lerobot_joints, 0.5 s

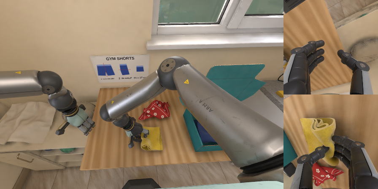R joints 92 -16 -128 87 -77 10 103, 401 -26 43, -2 -44 -90, 5 90 -44, 9, tips 0 -13 143, 23 12 145, 0 14 146, -23 11 145. L joints 110 54 -125 124 -68 0 37, 426 275 148, 0 0 -100, 49 87 0, 32, tips 0 26 145, 23 -24 147, 0 -24 147, -23 -24 147. Torso joints 828. Base. Camera 134 -2 712, 66 -4 -75, -6 -100 0
{"right_j1.pos": 92.0, "right_j2.pos": -15.6, "right_j3.pos": -127.9, "right_j4.pos": 86.9, "right_j5.pos": -77.0, "right_j6.pos": 10.3, "right_j7.pos": 103.3, "right_grip.pos": 7, "right_thumb_x.pos": 0.0, "right_thumb_y.pos": -12.7, "right_thumb_z.pos": 143.2, "right_index_x.pos": 23.0, "right_index_y.pos": 11.5, "right_index_z.pos": 145.3, "right_middle_x.pos": 0.0, "right_middle_y.pos": 14.2, "right_middle_z.pos": 145.5, "right_ring_x.pos": -23.0, "right_ring_y.pos": 11.5, "right_ring_z.pos": 144.9, "left_j1.pos": 110.5, "left_j2.pos": 53.6, "left_j3.pos": -125.2, "left_j4.pos": 123.8, "left_j5.pos": -67.9, "left_j6.pos": -0.2, "left_j7.pos": 36.8, "left_grip.pos": 25, "left_thumb_x.pos": 0.0, "left_thumb_y.pos": 25.9, "left_thumb_z.pos": 144.7, "left_index_x.pos": 23.0, "left_index_y.pos": -23.9, "left_index_z.pos": 146.6, "left_middle_x.pos": 0.0, "left_middle_y.pos": -23.8, "left_middle_z.pos": 146.5, "left_ring_x.pos": -23.0, "left_ring_y.pos": -23.9, "left_ring_z.pos": 146.6, "t1.pos": 828.1, "forward.pos": 0.0, "left.pos": 0.0, "turn_left.pos": 0.0}

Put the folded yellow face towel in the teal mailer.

{"right_j1.pos": 102.7, "right_j2.pos": -8.4, "right_j3.pos": -125.9, "right_j4.pos": 100.7, "right_j5.pos": -73.3, "right_j6.pos": 12.9, "right_j7.pos": 105.5, "right_grip.pos": 0, "right_thumb_x.pos": 0.0, "right_thumb_y.pos": -6.5, "right_thumb_z.pos": 140.5, "right_index_x.pos": 23.0, "right_index_y.pos": 9.8, "right_index_z.pos": 144.6, "right_middle_x.pos": 0.0, "right_middle_y.pos": 9.2, "right_middle_z.pos": 144.5, "right_ring_x.pos": -23.0, "right_ring_y.pos": 10.2, "right_ring_z.pos": 144.4, "left_j1.pos": 110.1, "left_j2.pos": 53.6, "left_j3.pos": -125.4, "left_j4.pos": 123.6, "left_j5.pos": -67.5, "left_j6.pos": -0.6, "left_j7.pos": 36.7, "left_grip.pos": 25, "left_thumb_x.pos": 0.0, "left_thumb_y.pos": 25.5, "left_thumb_z.pos": 145.0, "left_index_x.pos": 23.0, "left_index_y.pos": -23.7, "left_index_z.pos": 146.5, "left_middle_x.pos": 0.0, "left_middle_y.pos": -23.9, "left_middle_z.pos": 146.5, "left_ring_x.pos": -23.0, "left_ring_y.pos": -23.7, "left_ring_z.pos": 146.6, "t1.pos": 831.6, "forward.pos": 0.0, "left.pos": 0.0, "turn_left.pos": 0.0}
